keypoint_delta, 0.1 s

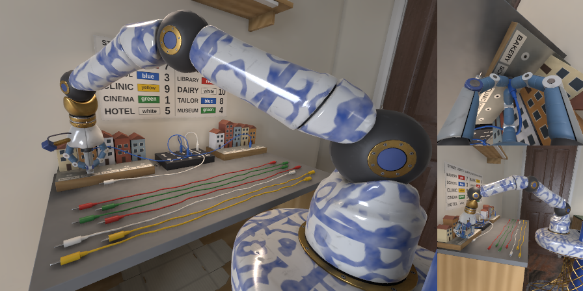R -384 235 577, -16 96 24, -55 -29 78, 8, tips 0 -11 141, 12 3 132, -12 4 132. Base. Camera 279, 1 25 97, 100 -4 0

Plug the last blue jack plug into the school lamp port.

R500496503502502492497500499t500499500i501500500m499500500 B500500500
